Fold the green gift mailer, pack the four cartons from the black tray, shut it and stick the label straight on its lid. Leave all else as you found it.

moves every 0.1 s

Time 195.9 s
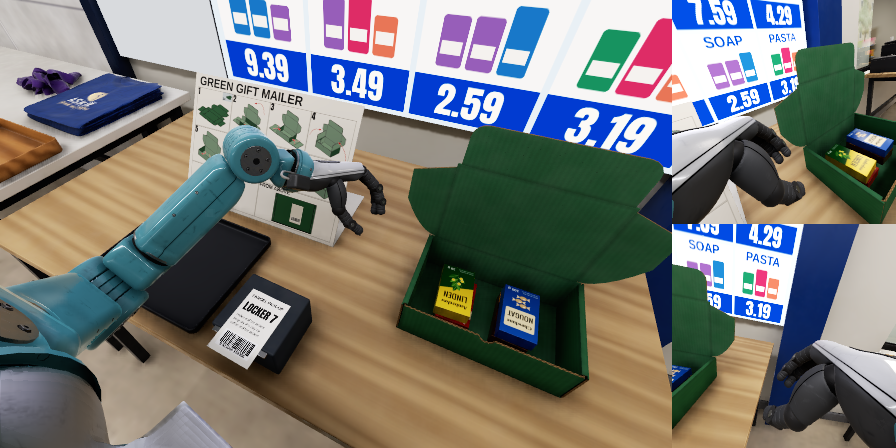C545 R629596271469584546566484574039t515519624i521574625m504574625e602584167 L510601354548584474434516427040t515481624i521426625m504426626e418597310 E534545

R500473499e501473498 L499474500e494468502
R500475500e501474499 L500475501e495470502
R500479501e500476499 L501479500e495472501
R500485501e498479499 L501485500e496475498
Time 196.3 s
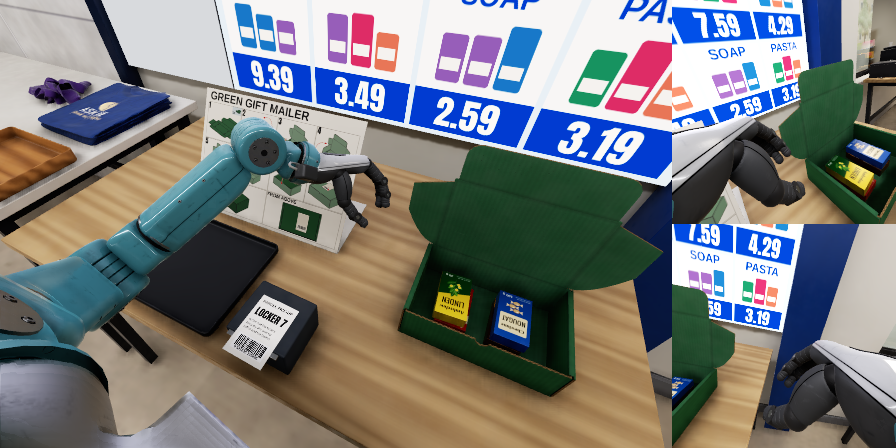C545 R631595274469584546566484574039t515519624i521574625m504574625e605582170 L513600357548584474433516427040t515481624i521426625m504426626e418593315 E534545

Re498487499 Le497483498
R500500500
L500502501
hold
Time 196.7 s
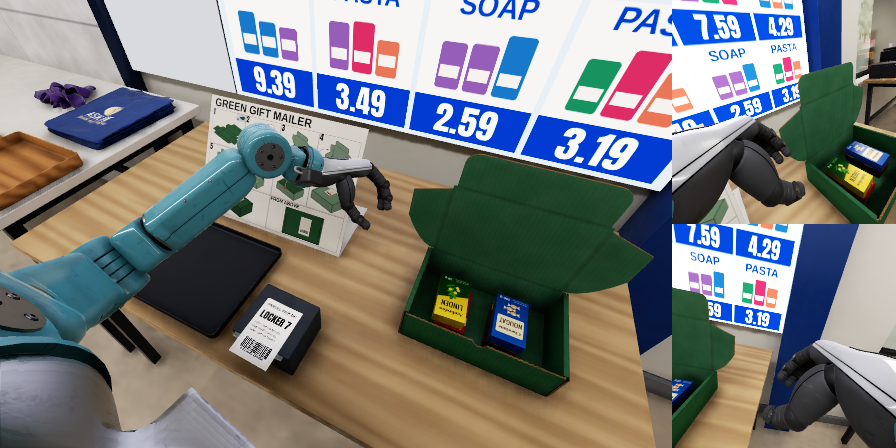C545 R632598275469584545566484574039t515519624i521574625m504574625e605583171 L513603358548584474433516427040t515481624i521426625m504426626e418593315 E534545

R500499500
B500499501
B501495509
B502487525
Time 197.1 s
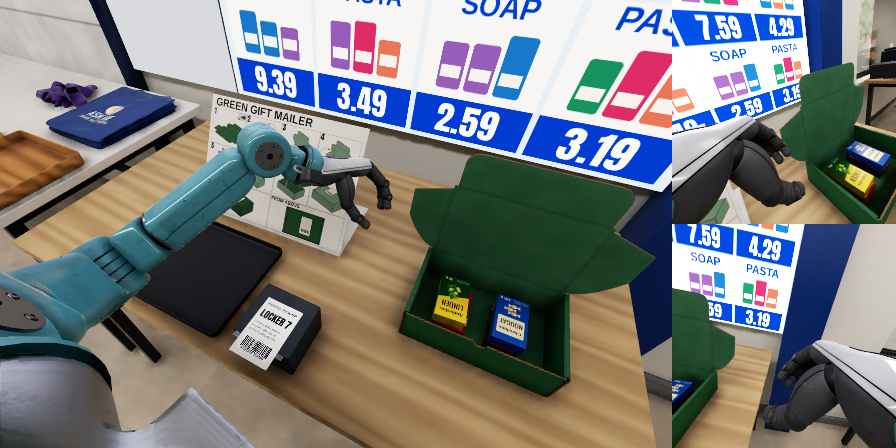C545 R632597275469584545566484574039t515519624i521574625m504574625e605583171 L513602359548584474434516427040t515481624i521426625m504426626e418593315 E534545

B503478542
B505472554
B505469558
B505471556
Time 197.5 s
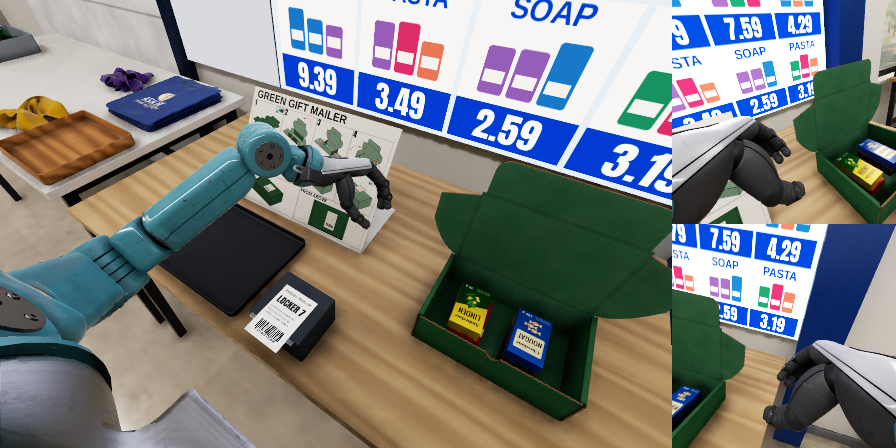C545 R632597275469584545566484574039t515519624i521574625m504574625e605583171 L513602359548584474434516427040t515481624i521426625m504426626e418593315 E534545

B504476547
B503483532
B501493514
hold
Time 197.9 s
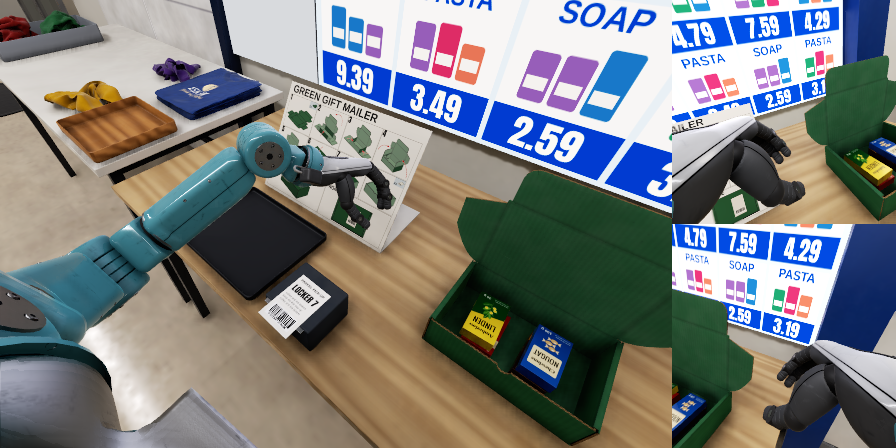C545 R631597276469584545566484574039t515519624i521574625m504574625e604583171 L513602359548584474434516427040t515481624i521426625m504426626e417593316 E534545

R499499500
hold
hold
hold
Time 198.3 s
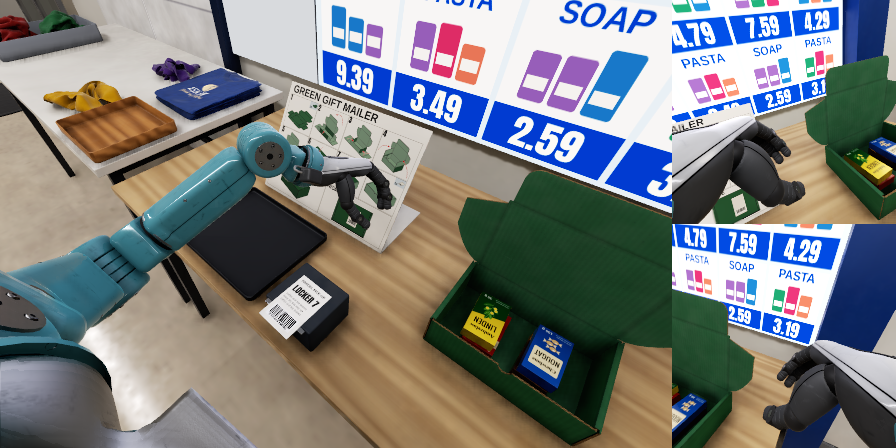C545 R632597275469584545566484574039t515519624i521574625m504574625e605583171 L513602359548584474434516427040t515481624i521426625m504426626e418593315 E534545

hold
E499500
E484499
E456499
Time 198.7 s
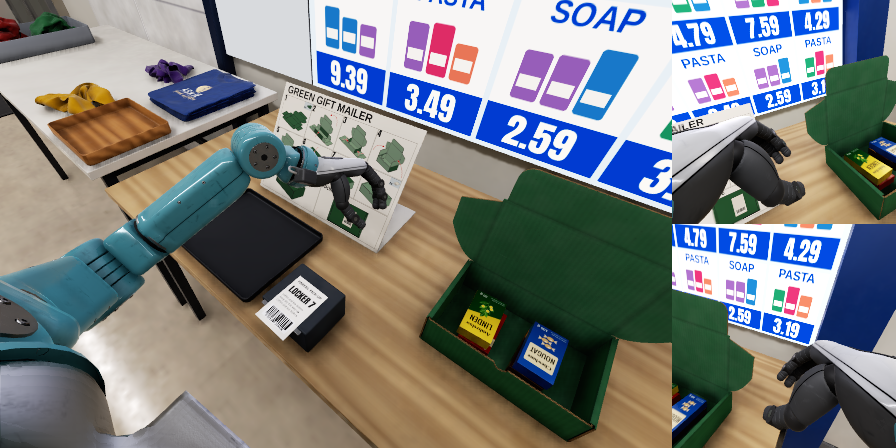C545 R630597280468584544563484576039t515519624i521574625m504574625e607583175 L509602359549584476436516425040t515481624i521426625m504426626e415593313 E532545

E422499
E393498
E377498
E377498
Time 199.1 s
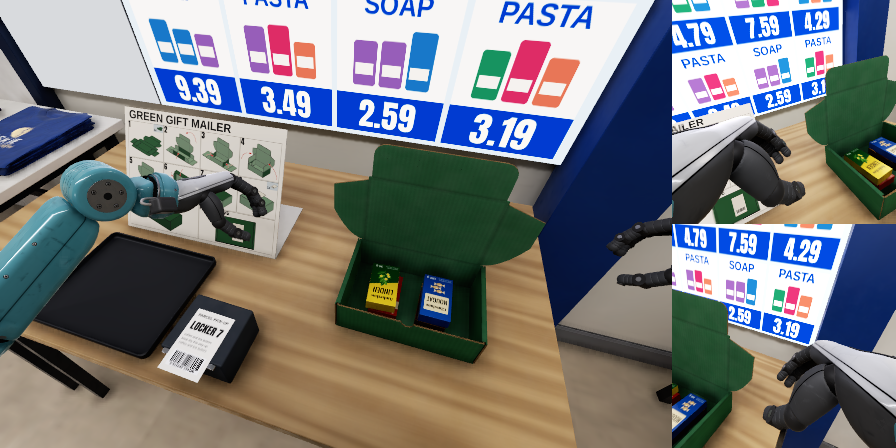C544 R595597335451584525523484596039t515519624i521574625m504574625e621583230 L451602351555584500476516404040t515481624i521426625m504426626e387593268 E506544

E393498
E424499
hold
hold
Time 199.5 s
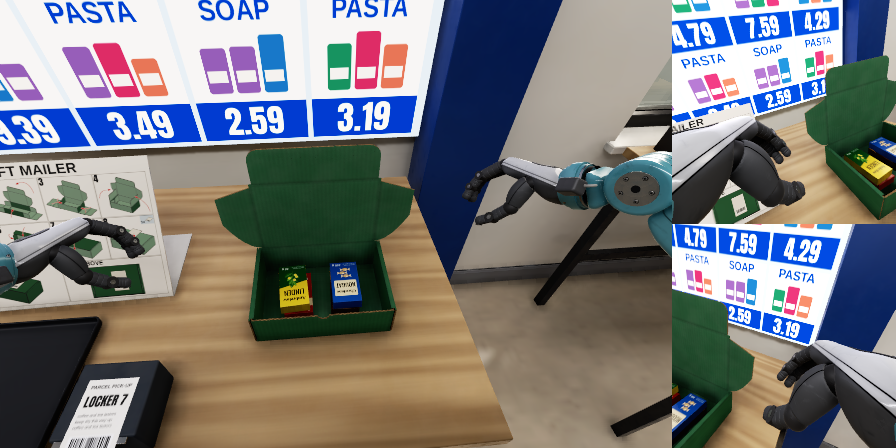C544 R557598360446584509491484598039t515519624i521574625m504574625e615583269 L415603331552584518508516402040t515481624i521426625m504426626e381593232 E487544

hold
hold
hold
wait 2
R494500508 L505498517
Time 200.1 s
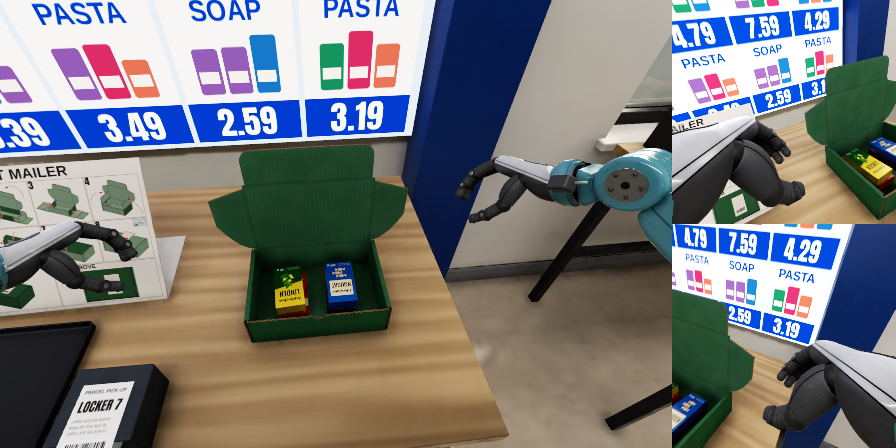C544 R555598361446584508490484598039t515519624i521574625m504574625e614583271 L414603331552584518509516402040t515481624i521426625m504426626e381593231 E487544

R488500516 L511495535
R486500520 L513494543
R486500519501500500500 L513494541
R486499518 L513493540501499500500
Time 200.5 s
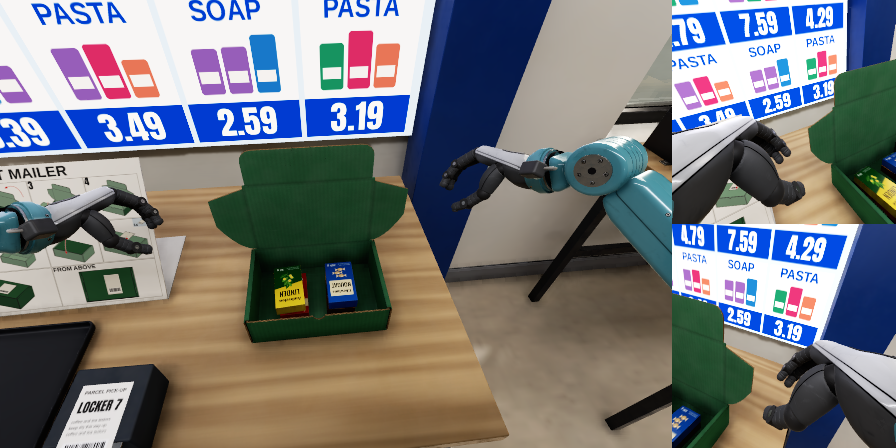C544 R549597369446584508490484598039t515519624i521574625m504574625e609585279 L420600348552584518509516402039t515481624i521426625m504426626e387592247 E487544

R486500518 L513494540
R487500519 L512495539
R488500516 L510495535
R492500510 L507496523
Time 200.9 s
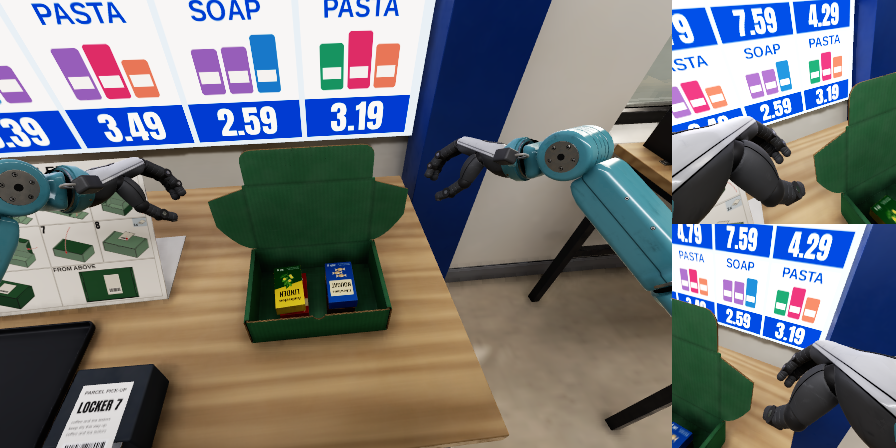C544 R544597377446584508490484598039t515519624i521574625m504574625e602586286 L425598364552583519509516402039t515480624i521426625m504426626e395587262 E487544

R496500505 L503498510
L501500503
hold
hold
hold
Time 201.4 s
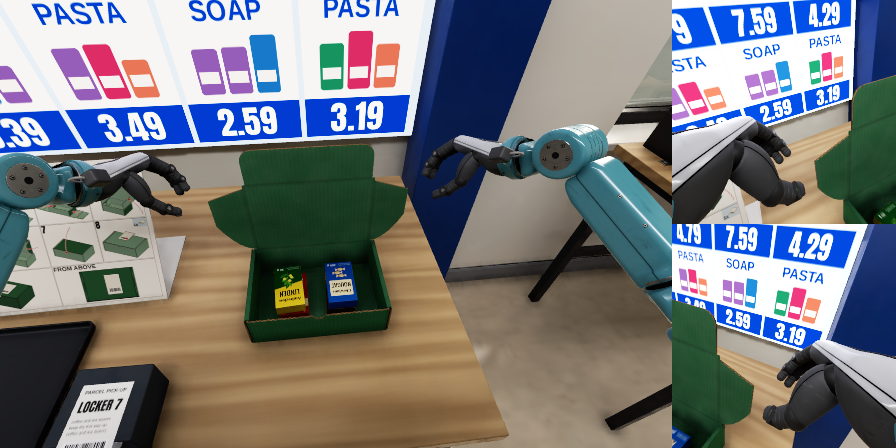C544 R543598378446584509490483598039t515519624i521574625m504574625e601586287 L425598366552584519509516402039t515480624i521426625m504426626e397586265 E487544

hold
hold
R501499499 L499500499
hold
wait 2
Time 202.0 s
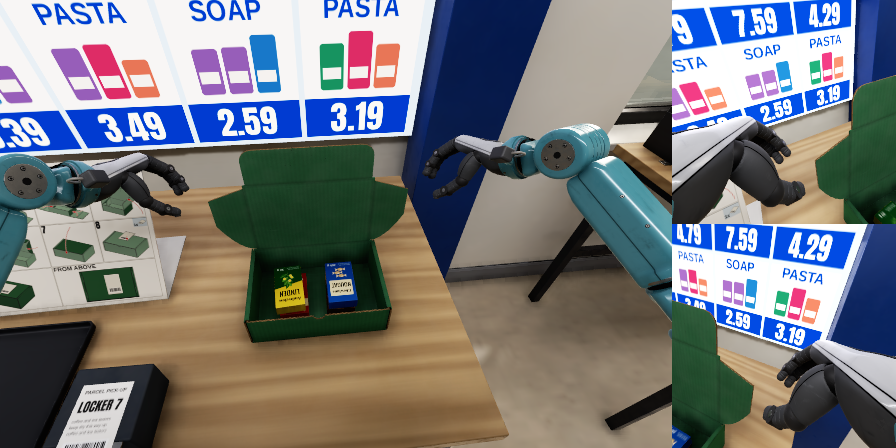C544 R543597377446584509490483598039t515519624i521574625m504574625e601586287 L425597365552583519510517402039t515480624i521426625m504426626e397586265 E487544

R492504500t500502500i500497500m500497500 L509503502t500497500i500503500m500503500
R483507500t500505500i500495500m500495500 L517507503t500495500i500505500m500506500
R479509500499500500500i500495500m500495500 L520509504499500500500i500505500
R479508499t500504500i500495500m500495500 L520509504t500496500i500505500m500506500
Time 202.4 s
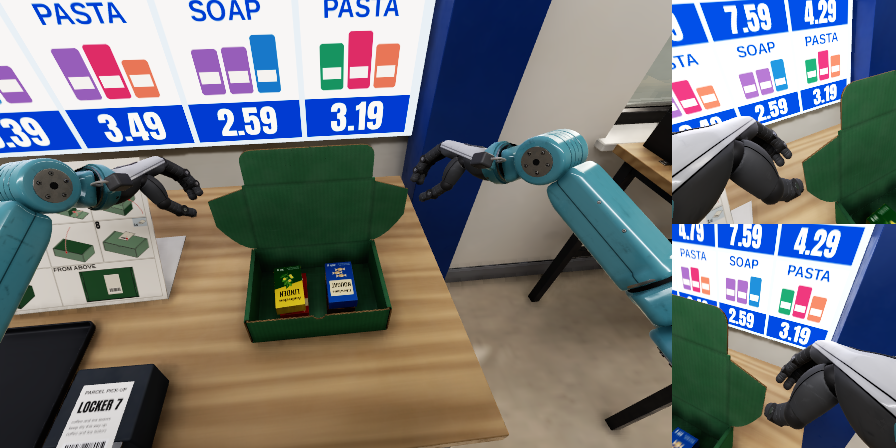C544 R537600377446584508490484598030t515524624i521569625m504569625e598588288 L432600367552584518510516402030t515476624i521431625m504431626e400588266 E487544

R480508499t500503500i500495500m500495500 L520509504499500500500t500496500i500505500
R480509499499500500500t500503500 L520509503t500496500
R480509499t500504500 L520508503499500500500t500499500i500501500
R482508499499501500500i500498499m500498499 L519508503t500495499i500504499m500503499
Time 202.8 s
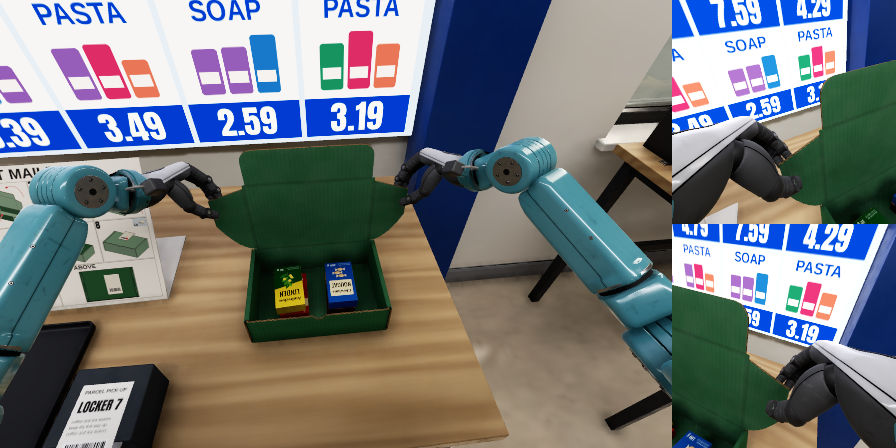C544 R528604377446584507490485598022t515527624i521565625m504565625e593591290 L441604368552584517509514401023t515473624i521435625m504435626e404589268 E487544

R488505499t501509498i500493498m500496499 L512505502t500499500i500501500m500501500
Rt500501500i500499500m500499500 L504502501t500496499i500503499m500502499
Rt500505499i500497500m500499500 Lt499500500i500498500m500499500
Rt499497501i500504501m500502500
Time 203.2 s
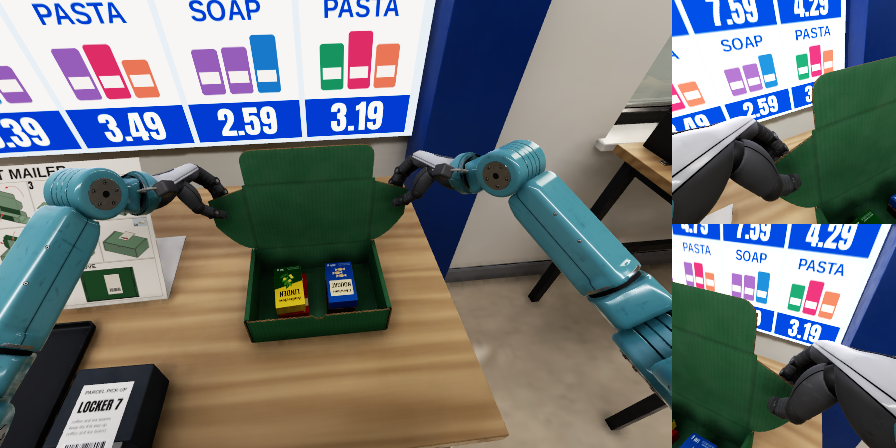C544 R526605377446584507491486599015t516532624i521561625m504563625e591592291 L442605369552584517509514401019t515470624i521436625m504436625e406590268 E487544

Rt499500501i500500501m500498501 Lt500500501i500501501m500502501
Rt500502501i500497501m500496501 Lt500497500m500504500
Rt500504500m500495500 Lt500496500i500504500m500505500
Rt500505500i500494500m500494500 Lt500495500i500506500m500506500
